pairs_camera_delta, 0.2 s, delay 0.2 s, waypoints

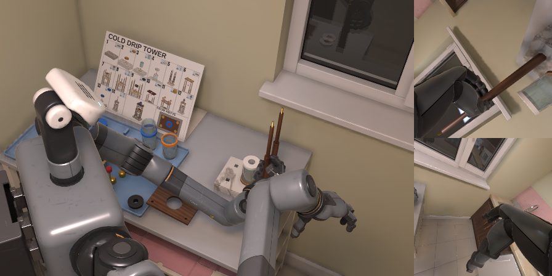R 251 194 1262, -3 69 72, 92 -27 30, 96, tips 17 -13 122, 29 106 123, 6 107 125, -18 107 121. L 193 83 1783, -3 -72 69, -100 -2 -7, 16, tips 17 -29 123, 25 -62 125, 6 -62 125, -13 -55 120. Base. Camera 2315, 3 -69 -72

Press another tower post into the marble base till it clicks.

R: position x=+0 y=+0 z=+0 | L: position x=+0 y=+0 z=-1 rotation rx=-0.2 ry=+0.1 rz=+0.1 grip=+15 thumb thumb_x=+0 thumb_y=+8 thumb_z=+0 index index_x=+1 index_y=-9 index_z=+0 middle middle_x=+0 middle_y=-9 middle_z=+0 ring ring_x=-1 ring_y=-11 ring_z=+0 | base forward=+0 left=+0 turn_left=+0.0
